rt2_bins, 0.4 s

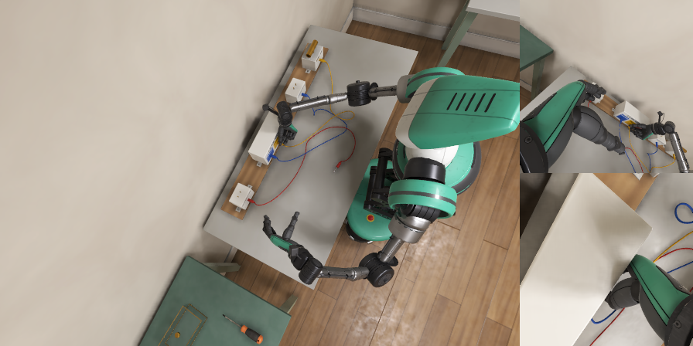R 615 -27 60, 17 72 -67, -25 -63 -73, 7, tips 15 39 123, 24 61 125, 6 60 125, -10 43 56, -22 42 51. L 479 361 359, 21 -91 -36, -92 -31 26, 96, tips 15 12 123, 21 -106 124, 4 -106 125, -13 -107 122, -28 -104 102. Base. Camera 308 477 1402, 26 -23 -94, -95 -26 -20

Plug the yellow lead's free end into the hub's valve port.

0 127 128 128 128 128 128 255 128 127 129 128 129 129 128 129 128 128 128 128 128 128 128 128 128 128 128 128 128 0 128 128 128 128 128 128 128 128 128 128 128 128 128 128 128 128 128 128
